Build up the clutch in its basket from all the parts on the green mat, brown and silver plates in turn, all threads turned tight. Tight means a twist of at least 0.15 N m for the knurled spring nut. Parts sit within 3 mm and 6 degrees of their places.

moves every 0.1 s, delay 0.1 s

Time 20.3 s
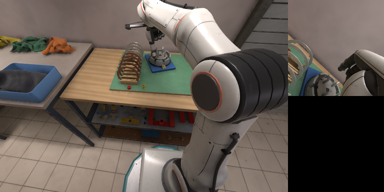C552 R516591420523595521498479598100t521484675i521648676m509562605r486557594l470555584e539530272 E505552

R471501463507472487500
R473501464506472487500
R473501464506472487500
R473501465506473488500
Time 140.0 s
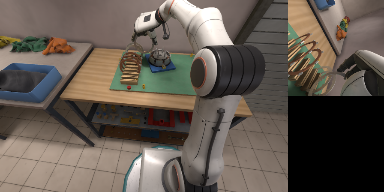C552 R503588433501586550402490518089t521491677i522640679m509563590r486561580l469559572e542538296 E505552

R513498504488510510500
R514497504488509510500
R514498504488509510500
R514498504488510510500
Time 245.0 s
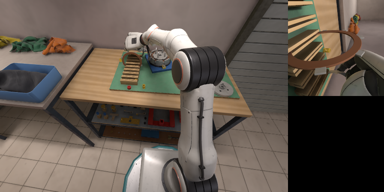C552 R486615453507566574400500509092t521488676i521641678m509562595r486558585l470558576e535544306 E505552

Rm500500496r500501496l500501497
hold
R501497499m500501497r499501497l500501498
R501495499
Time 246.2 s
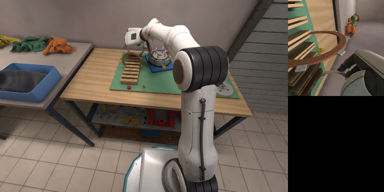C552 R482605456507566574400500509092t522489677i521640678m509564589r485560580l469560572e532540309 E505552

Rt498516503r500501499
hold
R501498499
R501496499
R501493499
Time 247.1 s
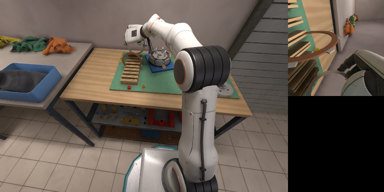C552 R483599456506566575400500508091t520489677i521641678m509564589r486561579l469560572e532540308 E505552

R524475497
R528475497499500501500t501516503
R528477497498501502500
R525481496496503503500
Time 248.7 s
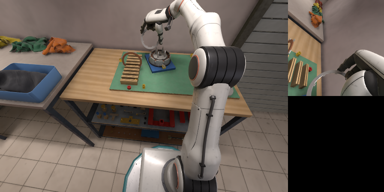C552 R511584450491594534419474552091t521490677i521641678m509564589r486561579l469560572e543542312 E505552

R511498497489509510500
R512500497489509510500
R512501497489509510500
R512502497489509510500
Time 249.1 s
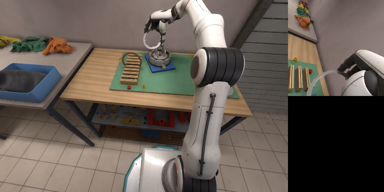C552 R515585448482596521430472566091t521490677i521641678m509564589r486561579l469560572e545543314 E505552

R512504498489509510500
R512506497489509510500
R512506497489509510500
R512507497489509510500
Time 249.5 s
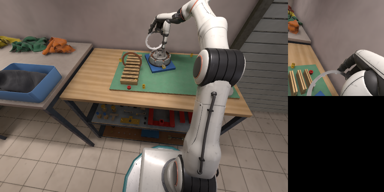C552 R520587447467594506447476581091t521490677i521641678m509564589r486561579l469560572e549546317 E505552

R512508497489509510500
R512507496489509510500
R512507496489509510500
R512507496489509510500
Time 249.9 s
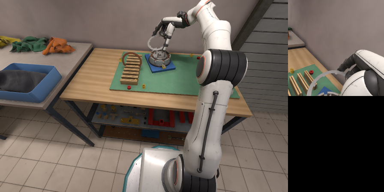C552 R524591445452588496462484591091t521490677i521641678m509564589r486561579l469560572e552547318 E505552

R512508497488509510500
R512509497489509510500
R510510496491507509500
R507510496493506506500
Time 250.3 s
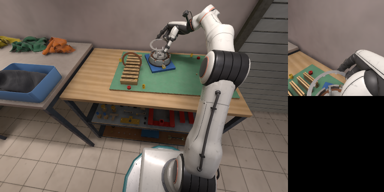C552 R528595443439578489476494597091t521490677i521641678m509564589r486561579l469560572e555549318 E505552

R505511498495504504500
R503511498497502502500
R502508499
R500504499500500500500
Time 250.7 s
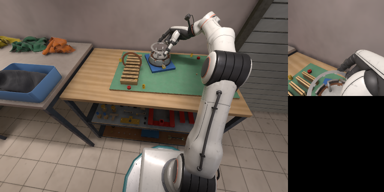C552 R530599443435575488480499598091t521490677i521641678m509564589r486561579l469560572e556549319 E505552

R500502499
hold
hold
hold
R501499500
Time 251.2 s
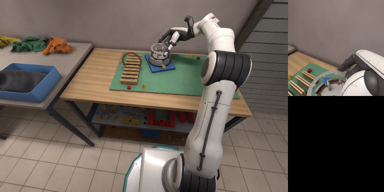C552 R530600443435575488480499598091t521490677i521641678m509564589r486561579l469560572e556549319 E505552

R502500500499499501500
R503503501
R503507501499499501500
R503508501
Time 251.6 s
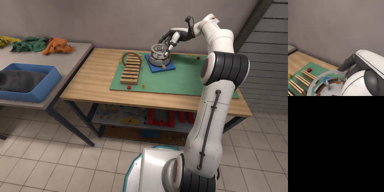C552 R531602444434574486479500598091t521490677i521641678m509564589r486561579l469560572e557551321 E505552

R502511500500499500500
R501511499
R501510499
R501507499
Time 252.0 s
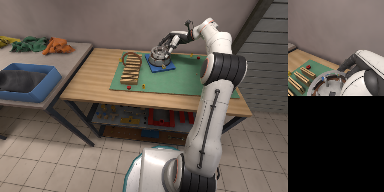C552 R531606444435574485478500598091t521490677i521641678m509564589r486561579l469560572e558553322 E505552

R500505500
R500503499
R500501499
hold
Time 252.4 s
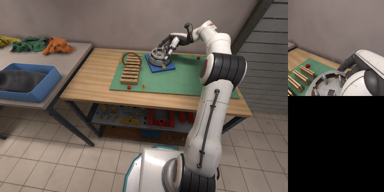C552 R531609444435574485478500598091t521490677i521641678m509564589r486561579l469560572e558553322 E505552

R500499499
hold
hold
Rt500512503i500488503
Rt500504501i500496501
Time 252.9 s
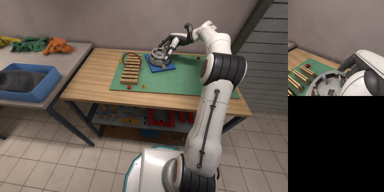C552 R531609444435574485478500598091t521490677i521641678m509564589r486561579l469560572e558553322 E505552

Rt500499500i500501500
hold
Rt500494498i500504499
Rt500495498i500506498m500499507r500499502l500500503
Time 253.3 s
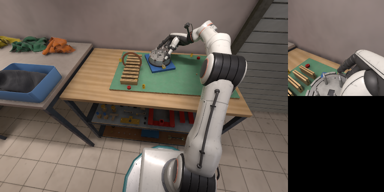C552 R531609444435574485478500598093t521489676i521642678m509564589r486561579l469560572e558553322 E505552

Rt500496499m500497510r500497509l501497507
Rm500498511r500498506l502495506
Ri501501500m500500508l501497506
Rm500501506r500498505l500500504
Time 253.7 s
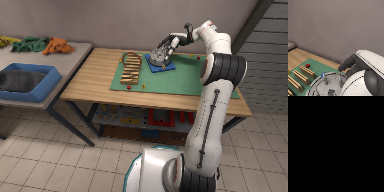C552 R531609444435574485478500598099t521484675i521648676m509561602r486558586l470555579e558553322 E505552

Rl500501504
Rr500498504l501500503
Rr500500503
Rr500501502l501499501
Rr500501502
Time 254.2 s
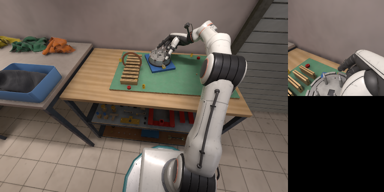C552 R531609444435574485478500598099t521485675i522647677m509562605r486557593l470555584e558553322 E505552

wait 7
Rt500505501i499495501
R499498499t500510501i499489501
R498497499t500512501i500489501
R498496499t500513500i500488500
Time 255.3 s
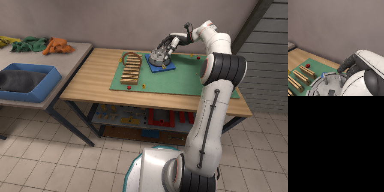C552 R531609444435574485478500598083t521495677i521636678m509562605r486557594l470555585e558553322 E505552

R499496499t500512500i500489500
R499496499t500502500i500498500
Rt500507501i500493501m500500498r500501498l500500498
Rt500501500i500499500m500500501r500501500l501500500
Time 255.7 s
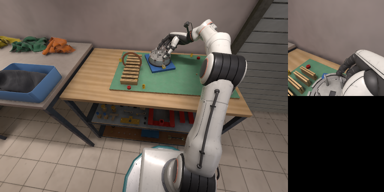C552 R530608444435574485478500598071t521503677i521629678m509562605r486557594l470555584e557553322 E505552

Rt500506500i500494500m500500499r500500499l500500499
Rt501509500i501491500m500500496r500500496l500501497
Rt500500499i500501500m500500501r500500501l500500501
Rt500497500
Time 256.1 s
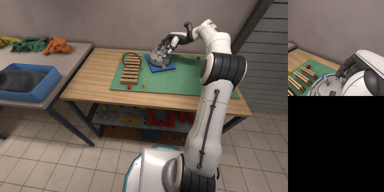C552 R530607444435574485478500598057t522512677i522619679m509562602r486557591l469556582e557552322 E505552

hold
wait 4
R500500499
R500501498
R500502498
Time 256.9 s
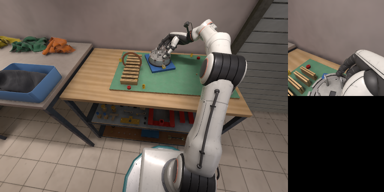C552 R530608444435574485478500598065t521507677i521625678m509562606r486557594l470555585e557552322 E505552

R500502499
R500502499
R500503499
R500502499
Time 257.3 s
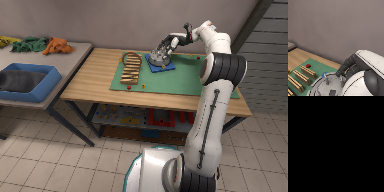C552 R530609444435574485478500598065t522507677i521625678m509562606r486557594l470555585e557552322 E505552

R500502499t499501500
R500503499t499507500i500494500m500500498r500500498l501501498
Rt499513500i500488500m500499495r500500496l501501496
Rt499516500i500485500r500500496
Rt498508500i500491500m500500495r500500496l501501496
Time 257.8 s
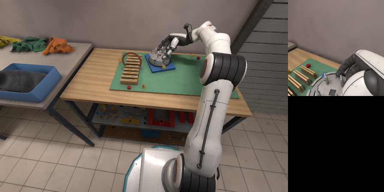C552 R530609444434574485478500598058t523512677i522621678m509562603r486557592l470556583e557553322 E505552

Rt499489499i499509499m500501504r500500503l500500503
R500502498499500500500t499484499i499514499r500500503l500500502
Ri498514499l500500502
R500502499t499488500i498513500r500500502l500499502
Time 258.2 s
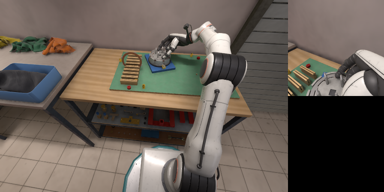C552 R530609444434574485478500598053t522516677i522618678m509562605r486557592l470556583e558552322 E505552

Rt498487500i498514499
Rt498485500i499516499
Rt497487499i500502499
Rt497487499i500498500
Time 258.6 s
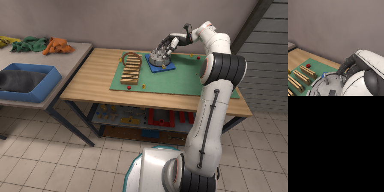C552 R530609444434574485478500598064t523512677i521632677m509562605r486557594l470555585e558553322 E505552

Rt497486498i500496500
Ri500495501
R500501498500499500500t496485499i500496501
R500501498500498500500t496486499
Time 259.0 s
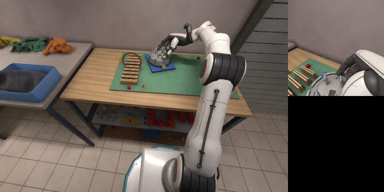C552 R530609444434574485478500597062t523511677i521627678m509562605r486557594l470555585e558553322 E505552

R500501498500497500500t496485499
R501501497500496500500t496484498
R501501497500495500500t495484498i500499500
R501501499501496500500t496488498
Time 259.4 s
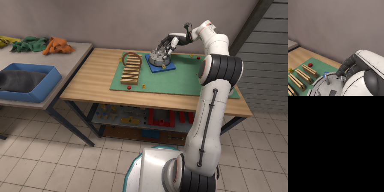C552 R530609443435574481472501596075t521498676i521627678m509562605r486557594l470555585e558556325 E505552

R500501500501497500500t497499500
Rt496500500
R501500499500498500500t495503500i500497500
Rt495507500i501497500
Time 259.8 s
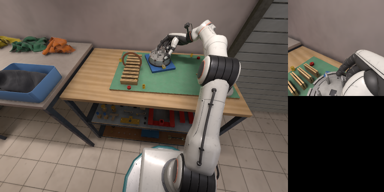C552 R530610444436574480470500595076t522497676i521627678m509562605r486557594l470555585e559557326 E505552

Rt495508500
Rt495509500i501496500
Rt495508500
Ri500495500
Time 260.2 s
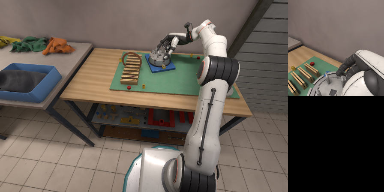C552 R530609444436574479469501595068t521505676i522627678m509562605r486557594l470555585e559558327 E505552

R501499499t497505500
Rt497505500i500494500
R501498499
R501497498i500494500
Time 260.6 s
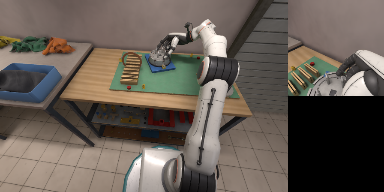C552 R530609444436574479469501595064t520509676i522627678m509562605r486557594l470555585e559558327 E505552

R501497498t498502501
Rt499500501i499493501
Rt502498501
hold
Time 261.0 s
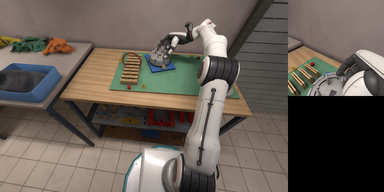C552 R530609444436574479469500595063t519510677i521627678m509562605r486557594l470555585e559558327 E505552

Rt502498499i500493500
Ri501492500
R500499499499500500500
R500500499498500499500
R500501499498500499500
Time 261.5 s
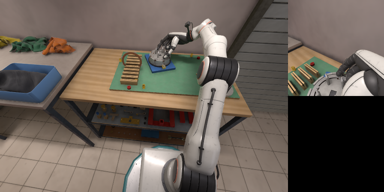C552 R530609444436574478469501595065t521508676i521626678m509562605r486557594l470555585e559558327 E505552

R500500498498499500500
R500500498499497500500i501492500
R500500499499496500500
R500499499499496500500
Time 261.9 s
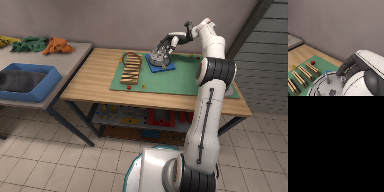C552 R530609444437574476467503594065t521508676i521626678m509562605r486557594l470555585e559561328 E505552

R500499499500496500500i500491501
R499499499500497500500i500490501
R499499499499497500500
hold
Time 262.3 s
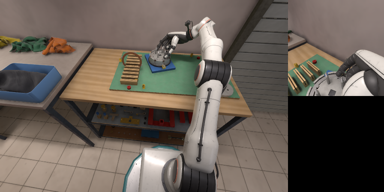C552 R530609444439574472462503592064t521508676i521625678m509562605r486557594l470555585e560566332 E505552

Ri501491500
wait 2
R500499497500500500500
R500498497500502500500
R500497496500506501500
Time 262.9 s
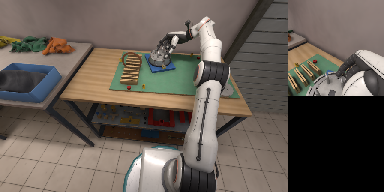C552 R530609444439574472462503592064t521508676i521625678m509562605r486557594l470555585e560567332 E505552

R501498494500509500500i501491500
R502498494500510500500
R501499494499509500500
hold
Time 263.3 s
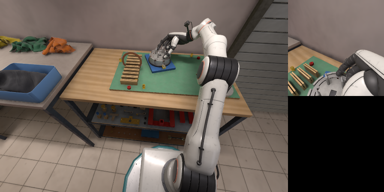C552 R530609444435574480474503597065t521508676i522627678m509562605r486557594l470555585e558555324 E505552

R502499497500502499500i500488500
hold
hold
Ri499487501
